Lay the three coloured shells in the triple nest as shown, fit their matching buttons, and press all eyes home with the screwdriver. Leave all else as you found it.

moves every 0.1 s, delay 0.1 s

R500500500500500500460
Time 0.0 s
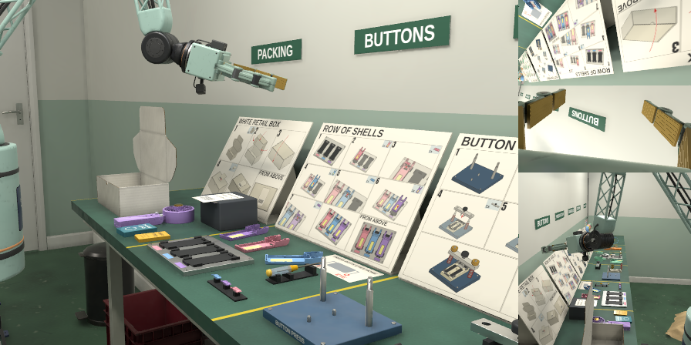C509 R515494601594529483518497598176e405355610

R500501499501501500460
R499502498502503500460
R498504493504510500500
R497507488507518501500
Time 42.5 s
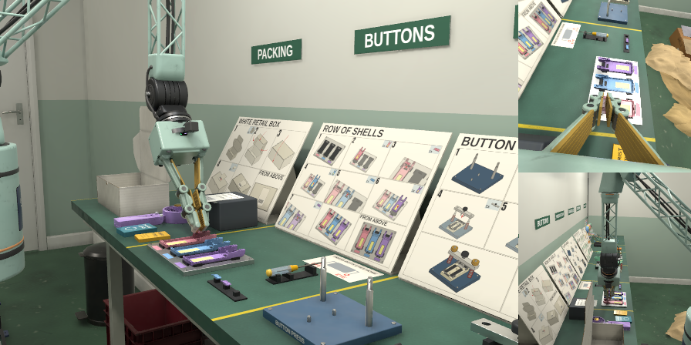C509 R467570544528583451413500451006e436383586

R500507500
R500507500
R500504500
hold
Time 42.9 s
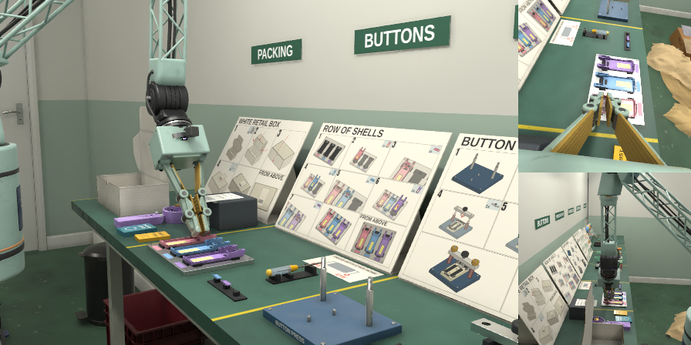C509 R467573544528582451413500451006e438385586

hold
hold
R500500500500500500510
R500500500500500500506
hold
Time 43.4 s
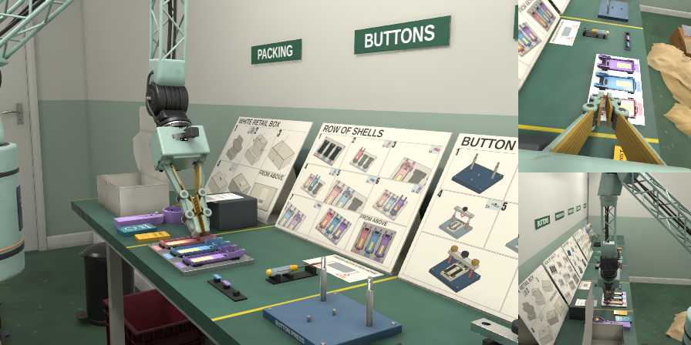C509 R467573544528582451413500451009e438385586

hold
hold
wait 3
R500494500
R500489499
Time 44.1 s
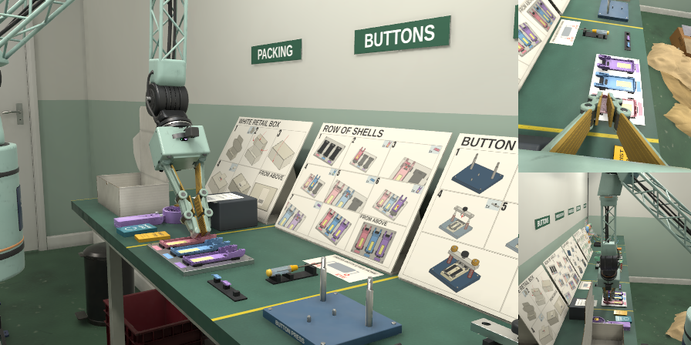C509 R467573544528582451413500451012e438385586

R500489495
R503494488500500500503
R507498473
R510500459
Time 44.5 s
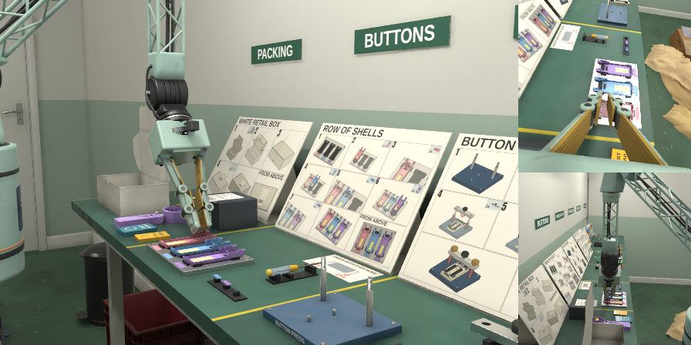C509 R468569540528582451413500450016e435382584

R511501449
R513500446500499499500
R513500444
R513500444
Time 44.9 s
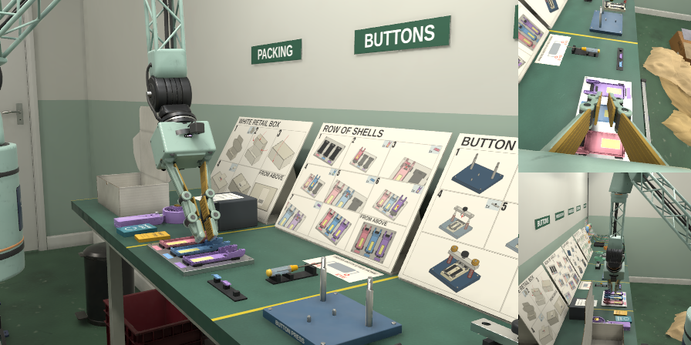C509 R474569519528583451413500450016e433383567

R513500444499499499500
R513500444
R513500448
R511500454
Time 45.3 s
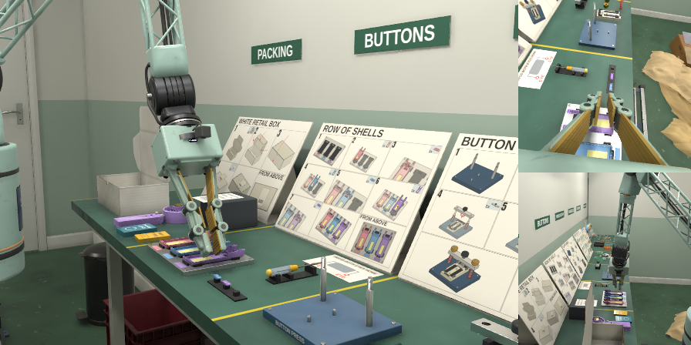C509 R479570495528583451414500450015e430385549

R507499468
R504500483
R502499495
R501500499
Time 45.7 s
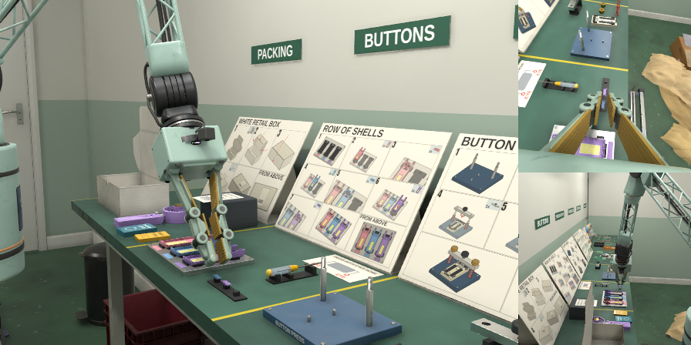C509 R482570483528583452414500449015e427387539

hold
hold
hold
hold
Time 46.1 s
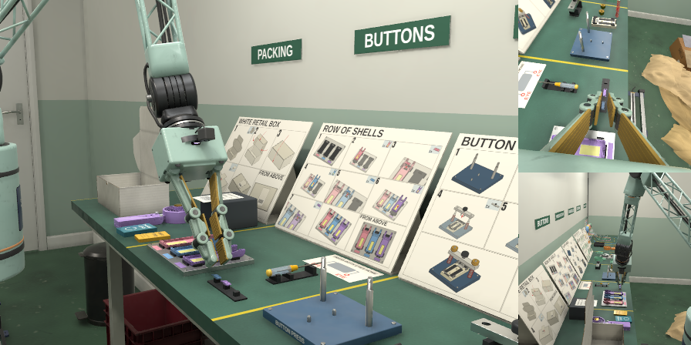C509 R482570483529582451414500450015e427387539

hold
R500501501
R500503501
R500506500
R500509500
